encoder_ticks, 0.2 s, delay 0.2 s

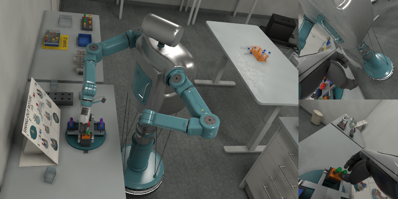R joints 82 3 -98 72 66 -41 24, 507 120 137, 2 3 -100, 58 82 4, 18, tips 16 30 124, 22 63 125, 4 64 125. L joints 54 89 -63 133 117 -69 -76, 240 275 203, 0 0 -100, 36 93 0, 53, tips 15 -13 124, 21 -81 125, 4 -81 125. Torso joints 405. Base. Camera 894 1137 1329, -46 -61 -64, -87 47 18
2978,2079,933,2863,2803,1578,2317,18,16,30,124,22,63,125,4,64,125,2668,3056,1327,3559,3380,1265,1185,53,15,-13,124,21,-81,125,4,-81,125,405,0,0,2048

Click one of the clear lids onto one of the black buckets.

3026,2244,963,3056,2884,1541,2220,54,15,9,124,21,84,125,4,84,125,2667,3055,1326,3559,3379,1266,1185,53,15,-12,124,22,-81,125,4,-82,125,405,0,0,2048
